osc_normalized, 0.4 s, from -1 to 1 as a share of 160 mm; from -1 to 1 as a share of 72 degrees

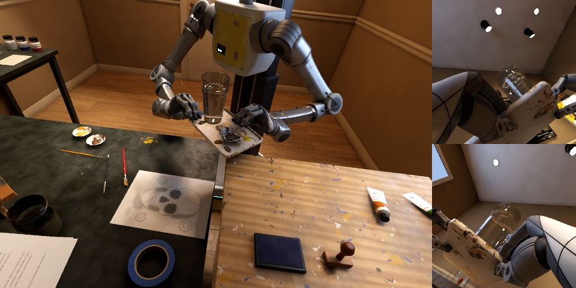R 495 266 191, 5 99 -16, -6 16 98, 0, tips 17 42 134, 25 57 135, 7 55 135, -11 61 130. L 395 364 192, 99 -11 -7, -6 10 -99, 0, tips 17 -42 134, 24 -57 135, 7 -56 135, -12 -53 131. Camera 880 789 609, -53 -57 -63, -77 63 8

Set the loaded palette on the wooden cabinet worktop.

[-0.014, 0.397, -0.029, -0.002, 0.002, -0.006, 1.00, 0.000, 0.000, 0.000, 0.000, 0.000, 0.000, 0.000, 0.000, 0.000, 0.000, -0.010, -0.004, -0.013, 0.401, -0.022, 0.000, 0.000, 0.000, 1.00, 0.000, 0.000, 0.000, 0.000, 0.000, 0.000, 0.000, 0.000, 0.000, 0.000, 0.000, 0.000]
